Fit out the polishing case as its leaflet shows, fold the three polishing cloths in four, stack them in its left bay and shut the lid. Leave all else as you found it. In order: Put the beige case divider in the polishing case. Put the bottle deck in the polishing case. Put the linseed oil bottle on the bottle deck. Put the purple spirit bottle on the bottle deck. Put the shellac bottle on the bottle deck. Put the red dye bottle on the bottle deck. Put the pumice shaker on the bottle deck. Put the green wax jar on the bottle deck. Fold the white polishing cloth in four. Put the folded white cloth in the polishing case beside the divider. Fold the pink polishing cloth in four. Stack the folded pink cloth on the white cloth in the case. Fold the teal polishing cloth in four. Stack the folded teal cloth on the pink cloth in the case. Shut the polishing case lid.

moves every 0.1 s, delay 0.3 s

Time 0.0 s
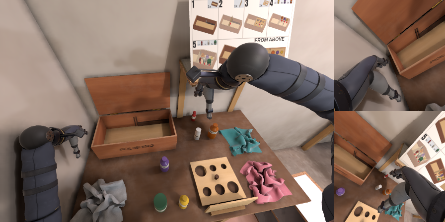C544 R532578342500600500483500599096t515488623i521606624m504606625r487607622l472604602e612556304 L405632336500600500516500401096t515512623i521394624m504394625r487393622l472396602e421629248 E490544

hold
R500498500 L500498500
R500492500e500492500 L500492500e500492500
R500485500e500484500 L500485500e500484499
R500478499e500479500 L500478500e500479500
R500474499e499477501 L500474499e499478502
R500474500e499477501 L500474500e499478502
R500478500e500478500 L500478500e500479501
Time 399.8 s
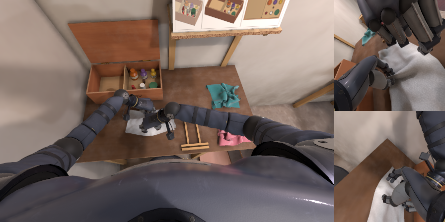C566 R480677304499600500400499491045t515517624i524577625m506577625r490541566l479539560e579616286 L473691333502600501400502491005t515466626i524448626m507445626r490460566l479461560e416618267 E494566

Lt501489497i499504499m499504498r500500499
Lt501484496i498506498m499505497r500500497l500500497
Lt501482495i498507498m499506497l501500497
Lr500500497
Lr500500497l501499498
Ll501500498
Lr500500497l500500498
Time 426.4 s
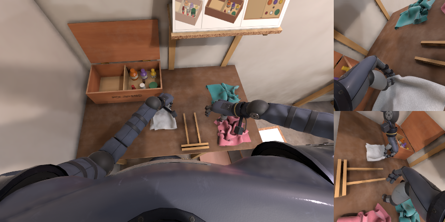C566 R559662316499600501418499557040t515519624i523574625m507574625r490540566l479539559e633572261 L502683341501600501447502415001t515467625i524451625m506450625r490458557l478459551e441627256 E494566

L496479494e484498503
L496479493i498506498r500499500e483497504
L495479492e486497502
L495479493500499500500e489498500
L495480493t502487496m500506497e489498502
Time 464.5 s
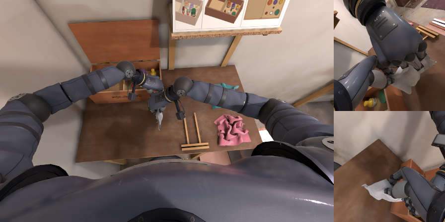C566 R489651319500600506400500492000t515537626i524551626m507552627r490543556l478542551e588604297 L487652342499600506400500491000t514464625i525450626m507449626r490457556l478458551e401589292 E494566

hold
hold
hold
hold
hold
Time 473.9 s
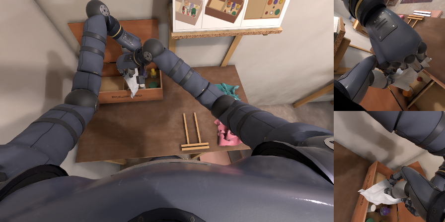C566 R456626352485597518403482517000t514537626i524551626m507552627r490543556l478542551e547611298 L460624375486597518403483516000t514464625i525450626m507449626r490457556l478458551e434597301 E494566

hold
hold
hold
hold
R500500500 B502500503
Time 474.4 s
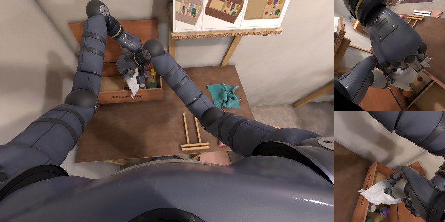C566 R456626352486597518403482517000t514537626i524551626m507552627r490543556l478542551e541613294 L460624375486597518403483516000t514464625i525450626m507449626r490457556l478458551e434597301 E494566

B510500513
B524501529
B539502545
R497503505 L496504506 B549502557
R496503505 B554503562
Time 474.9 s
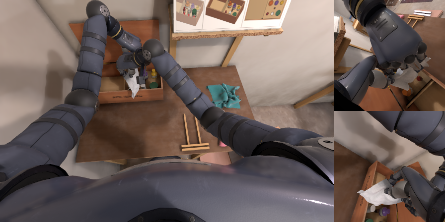C565 R456625353485597519403482517000t514537626i524551626m507552627r490543556l478542551e539613298 L460623375486597519403483516000t514464625i525450626m507449626r490457556l478458551e432597303 E494566

B554503563
B548503556
R500498496 B538502544
B525501528
L503498496 B510501511
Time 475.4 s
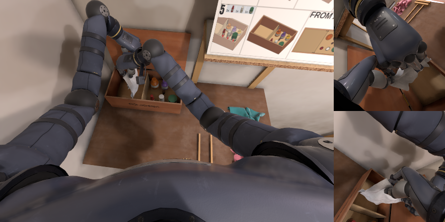C566 R456626352486597518403483517000t514537626i524551626m507552627r490543556l478542551e540613295 L460625374486597518403483516000t514464625i525450626m507449626r490457556l478458551e432596300 E494566

R504498497 L505498497
hold
hold
hold
hold
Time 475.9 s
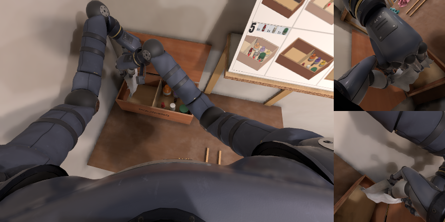C566 R456626352486597518403483517000t514537626i524551626m507552627r490543556l478542551e541613293 L461624375486597518403483516000t514464625i525450626m507449626r490457556l478458551e434596300 E494566

hold
hold
L501498498
hold
B500500500
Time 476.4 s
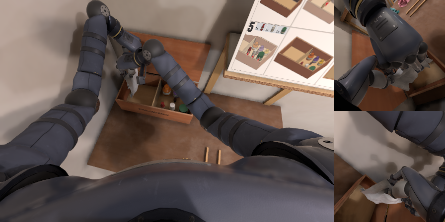C566 R456626352486597518403483517000t514537626i524551626m507552627r490543556l478542551e542613293 L461624374486597518403483516000t514464625i525450626m507449626r490457556l478458551e434596300 E494566

hold
hold
hold
L501500499
hold
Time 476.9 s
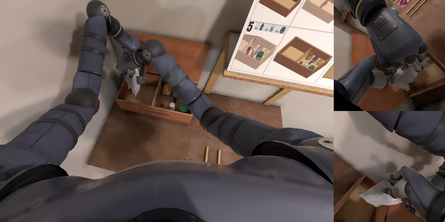C566 R456626352486597519403483517000t514537626i524551626m507552627r490543556l478542551e541613293 L461624375486597518403483516000t514464625i525450626m507449626r490457556l478458551e434596300 E494566

hold
hold
hold
hold
hold
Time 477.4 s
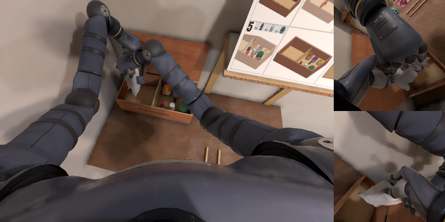C566 R456626352486597519403482517000t514537626i524551626m507552627r490543556l478542551e541613293 L461624375486597518403483516000t514464625i525450626m507449626r490457556l478458551e434597301 E494566

hold
hold
hold
hold
hold
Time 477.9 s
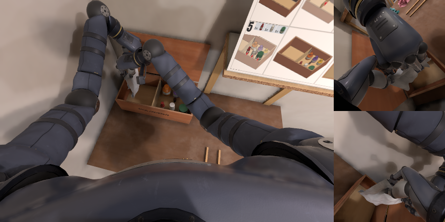C566 R456626352486597519403482517000t514537626i524551626m507552627r490543556l478542551e541613294 L461624375486597518403483516000t514464625i525450626m507449626r490457556l478458551e434597301 E494566

hold
hold
R500502500 L500502500
R500508500e500508500 L500507500e500508500
R500516500e500517500 L500516500e500517500
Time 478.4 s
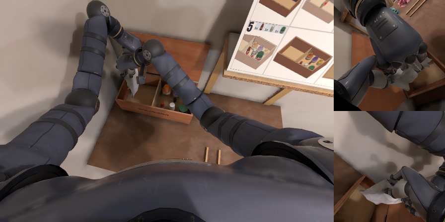C566 R456626352486597519403482517000t514537626i524551626m507552627r490543556l478542551e541613294 L461624375486597518403483516000t514464625i525450626m507449626r490457556l478458551e434597301 E494566

R500523500e500522500 L500523500e500522500
R500526500e501523498 L500527501e500523499
R500526500e501522498 L500525500e500522499
R501521500e500521500 L500521499e500521500
R500519499e500521500 L500519499e500521500
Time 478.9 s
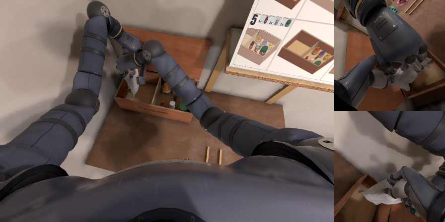C566 R456627352486597519403482517000t514537626i524551626m507552627r490543556l478542551e541615293 L461625375486597518403483516000t514464625i525450626m507449626r490457556l478458551e434598300 E494566

R500520499e500521500 L500521500e500521500
R500520500e500520500 L500520500e500520500
R500514500e499518502 L500514500e500518501
R500506500e499511502 Le500511502
hold
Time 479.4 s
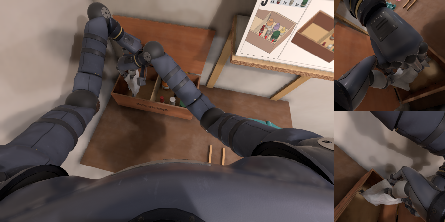C566 R456627352486597519403482517000t514537626i524551626m507552627r490543556l478542551e541615293 L461626375486597518403483516000t514464625i525450626m507449626r490457556l478458551e434598300 E494566

hold
hold
hold
L500501500
hold
